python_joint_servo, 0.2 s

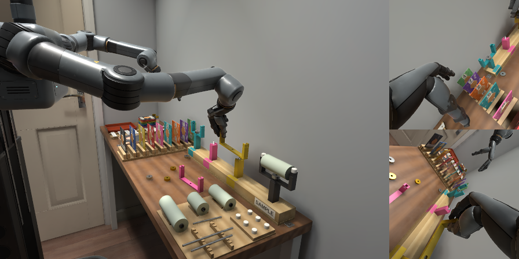R joints 60 42 -49 68 101 -65 -84, 692 -122 181, 33 9 -94, -22 98 1, 6, tips 17 33 123, 24 56 125, 6 55 124, -14 43 56. L joints 62 94 -69 106 -99 44 -152, 560 290 253, 0 0 -100, -99 12 0, 96, tips 17 13 122, 29 -106 123, 6 -107 125, -18 -107 121. Torso joints 736. Base. Camera 325 -980 476, 28 92 -29, 96 -28 2
right.servo_j([1.038, 0.725, -0.861, 1.192, 1.764, -1.134, -1.465])
right.gripper.move(0.006)
right.move_thumb(0.017, 0.033, 0.123)
right.move_index(0.024, 0.056, 0.125)
right.move_middle(0.006, 0.055, 0.124)
right.move_ring(-0.014, 0.043, 0.056)
left.servo_j([1.079, 1.642, -1.198, 1.857, -1.730, 0.761, -2.652])
left.gripper.move(0.096)
left.move_thumb(0.017, 0.013, 0.122)
left.move_index(0.029, -0.106, 0.123)
left.move_middle(0.006, -0.107, 0.125)
left.move_ring(-0.018, -0.107, 0.121)
torso.move(0.736)
base.move(0.000, 0.000, 0.000)

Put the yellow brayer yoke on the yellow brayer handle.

right.servo_j([1.063, 0.685, -0.849, 1.066, 1.771, -1.155, -1.530])
right.gripper.move(0.000)
right.move_thumb(0.019, 0.052, 0.117)
right.move_index(0.023, 0.046, 0.121)
right.move_middle(0.006, 0.045, 0.120)
right.move_ring(-0.013, 0.043, 0.056)
left.servo_j([1.079, 1.643, -1.198, 1.858, -1.729, 0.761, -2.653])
